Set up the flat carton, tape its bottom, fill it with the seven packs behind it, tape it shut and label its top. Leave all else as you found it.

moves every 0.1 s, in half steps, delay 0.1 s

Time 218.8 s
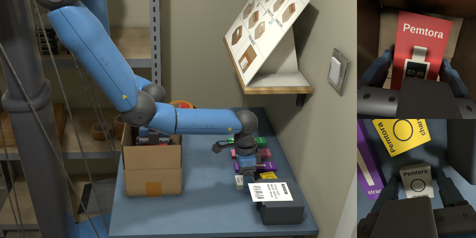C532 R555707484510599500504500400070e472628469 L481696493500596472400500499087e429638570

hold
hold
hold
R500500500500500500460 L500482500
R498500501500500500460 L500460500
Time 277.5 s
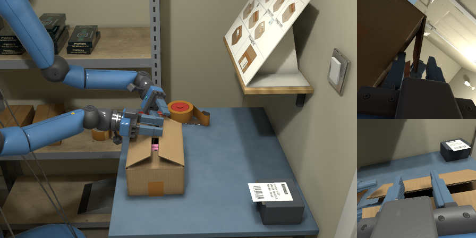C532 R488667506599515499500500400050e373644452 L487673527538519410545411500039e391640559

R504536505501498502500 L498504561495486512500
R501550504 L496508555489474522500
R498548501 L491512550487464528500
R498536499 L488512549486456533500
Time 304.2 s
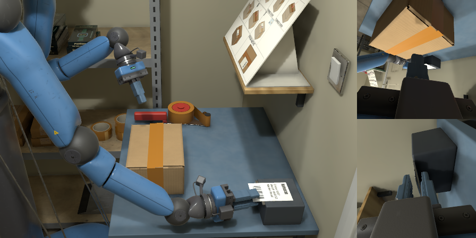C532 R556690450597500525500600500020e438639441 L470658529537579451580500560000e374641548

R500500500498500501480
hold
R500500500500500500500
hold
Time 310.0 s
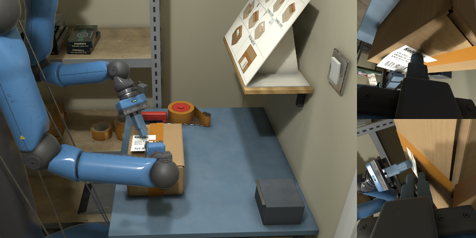C532 R477675487476534591501594466009e413645443 L472678508537578450581500559000e374640560

R517486456500508500500 L501482479
R533476452500516500500 L501484452
R550466453500524500500 L500496446
R566460459500534500500 L499512465
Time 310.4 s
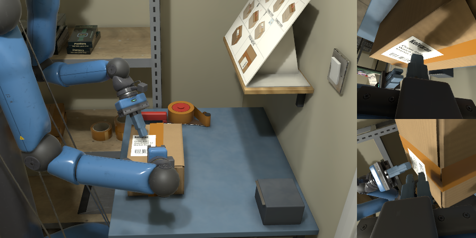C532 R481672478483533593498594466009e414645442 L472675503537579450581500559000e378641562

R579456462500540500500 L500518485
R583454463500544500500 L499516498
R578460466500542500500 L500508500
R564470474500534500500
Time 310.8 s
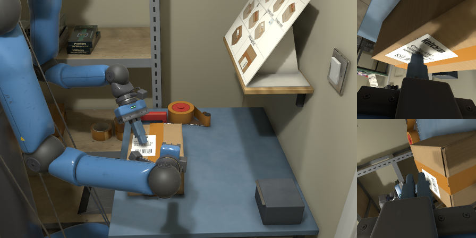C532 R498663469510534594488594467009e416644440 L472678498537579450581500559000e380642563

R543482484500522500500 L500500500
R519492493 L499490498
L501482481
L500484454
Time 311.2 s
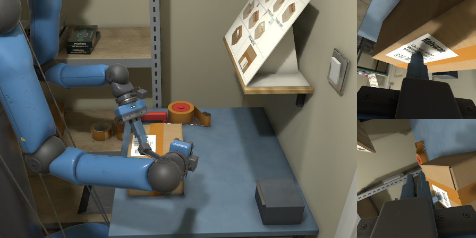C532 R507658465526534591483594470009e417644439 L472677498537579450581500559000e380642563

L499496449
R500500500 L499512467
L500518485
L501514496
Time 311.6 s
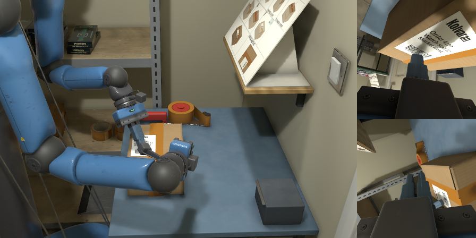C532 R507658465526534591483594470009e417644439 L472676489537579451581500559000e386643563

L500510500
hold
R502500499500502500500
hold
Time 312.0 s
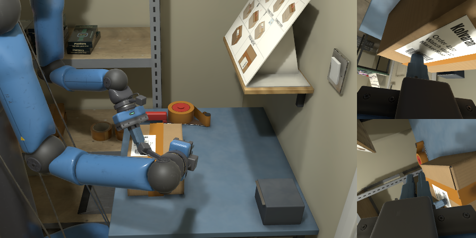C532 R507658465526534591483594470009e417644439 L472677488537578450581500559000e386643563

hold
R500500500
R500500500500500500540 L500506500501500502540
R500500500500500500540 L501496502501500502540
R500500500500500500540 L501482502501500502540
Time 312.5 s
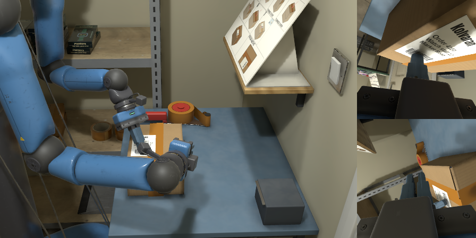C532 R507658465527534590483594470009e417644439 L472677488536579450581500559000e386643563

R500500500500500500540 L500458500500500500540
R499500498500500500528 L500442506500500500536
L506440538
L516444574
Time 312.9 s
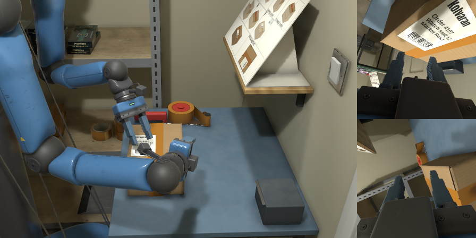C532 R507658465527534590482594470049e417644439 L473668490536579450581500559049e387643562

L521450602
L524454618502500501500
L525458624
L525460622500500500500
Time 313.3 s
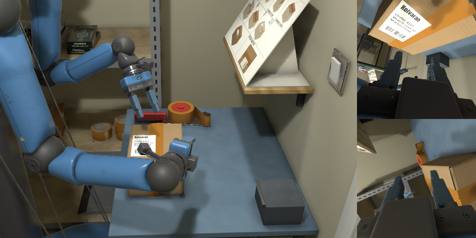C532 R507658465527534590483594470050e417644439 L477657513536579450581501559050e384643556

L522466610
L516474591502500499500
L510486553502500499500
hold
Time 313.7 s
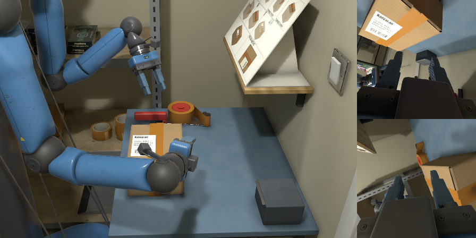C532 R507658465527534590482594470050e417644439 L481650535536579450581500559050e392645550

L501500502
hold
hold
hold
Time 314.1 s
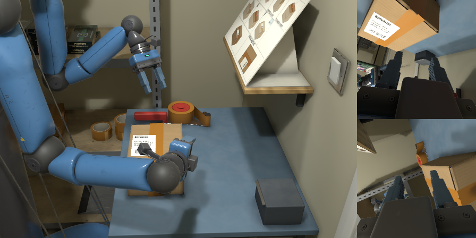C532 R507658465527534590483594470050e417644439 L481650536536579450581500559050e393645550

hold
hold
hold
hold
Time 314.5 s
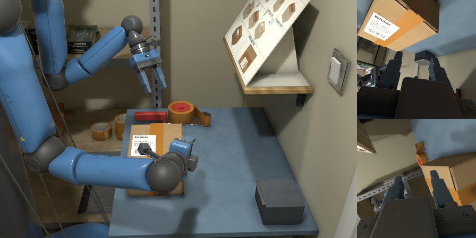C532 R507658465527534590482594470050e417644439 L482650536536579450581500559050e393645550

hold
hold
hold
hold
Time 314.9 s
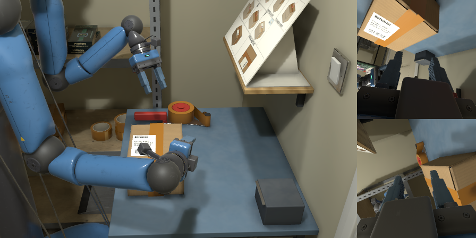C532 R507658465527534590482594470050e417644439 L482650536536579450581500559050e393645550

done
